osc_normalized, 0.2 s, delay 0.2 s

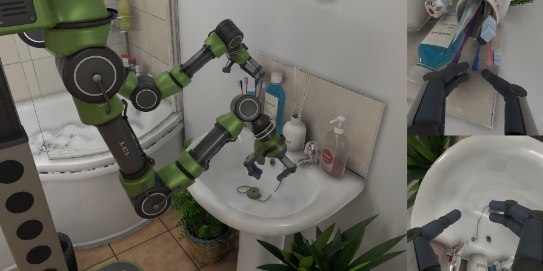R 511 -327 920, 4 -2 -100, -55 83 -4, 45, tips 0 -32 130, 12 30 131, -12 30 131. L 766 45 1061, 60 -23 -76, 14 97 -19, 22, tips 0 20 146, 12 -19 146, -12 -19 147. Camera -104 -941 1582, 46 72 -52, 84 -55 -2

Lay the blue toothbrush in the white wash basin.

[-0.060, -0.136, 0.058, 0.002, 0.023, 0.001, 0.28, 0.000, 0.000, 0.000, 0.000, 0.000, 0.000, 0.000, 0.000, 0.000, 0.003, -0.001, -0.025, 0.000, 0.000, 0.000, 0.64, 0.000, 0.000, 0.000, 0.000, 0.000, 0.000, 0.000, 0.000, 0.000]
